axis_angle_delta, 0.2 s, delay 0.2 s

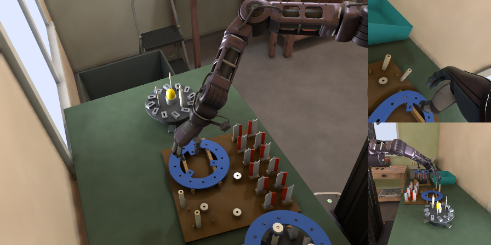R 616 -167 1020, 0 1 -100, 100 10 0, 33, tips 12 17 104, 20 62 105, 5 62 105, -8 34 55, -18 33 50. Base. Camera 783 462 1853, -17 -66 -73, -94 34 -9

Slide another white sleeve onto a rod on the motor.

position: 2.6 9.8 -1.5; rotation: -0.09 0.01 -1.00 3.4; gripper: 3.3; thumb: 0.0 -0.1 0.0; index: 0.0 0.0 0.0; middle: 0.0 0.0 0.0; ring: 0.0 0.0 0.0; little: 0.1 0.0 0.0
base: 0.0 0.0 0.0
